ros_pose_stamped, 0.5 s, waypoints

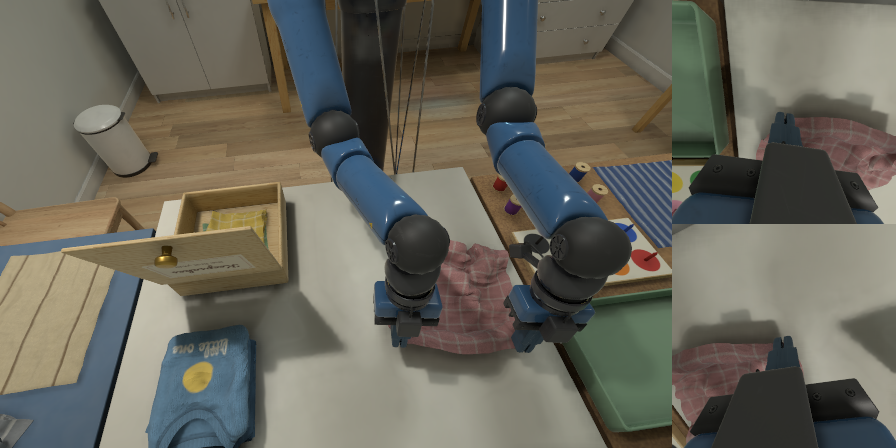R 684 -96 54, 24 -4 -97, -17 -99 0, 2. L 721 107 55, 24 -4 -97, -16 -99 0, 2. Base. Camera 826 -203 609, -58 4 -81, 13 99 -4
right_pose: {position: {x: 0.6840, y: -0.0965, z: 0.0543}, orientation: {x: 0.989, y: -0.082, z: 0.120, w: 0.009}}
right_gripper: {position: 0.0021}
left_pose: {position: {x: 0.7206, y: 0.1072, z: 0.0554}, orientation: {x: 0.989, y: -0.082, z: 0.121, w: 0.009}}
left_gripper: {position: 0.0018}
base: {forward: 0.0000, left: 0.0000, turn_left: 0.000}

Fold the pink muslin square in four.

right_pose: {position: {x: 0.6568, y: -0.1028, z: 0.0920}, orientation: {x: 0.987, y: 0.009, z: 0.159, w: -0.001}}
right_gripper: {position: 0.0049}
left_pose: {position: {x: 0.6486, y: 0.1028, z: 0.0930}, orientation: {x: 0.987, y: 0.014, z: 0.158, w: -0.003}}
left_gripper: {position: 0.0028}
base: {forward: 0.0001, left: -0.0001, turn_left: 0.000}
